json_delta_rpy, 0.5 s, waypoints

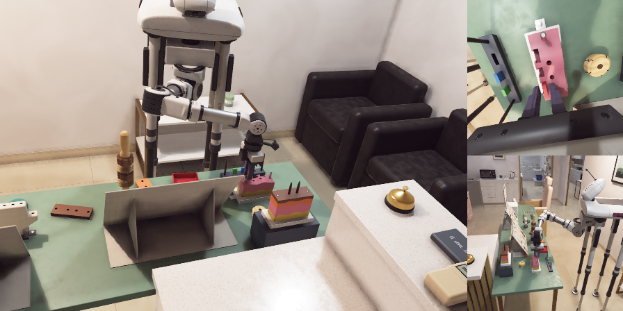R 618 237 93, 0 0 -100, 96 26 0, 19. Base. Camera 1952 -63 1061, -82 14 -55, 9 99 12

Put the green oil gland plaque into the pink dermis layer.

{"arm": {"position": {"x": -9.4, "y": -3.8, "z": 33.6}, "grip": 0.20}, "base": {"forward": -0.1, "left": 0.0, "turn_left": 0.0}}
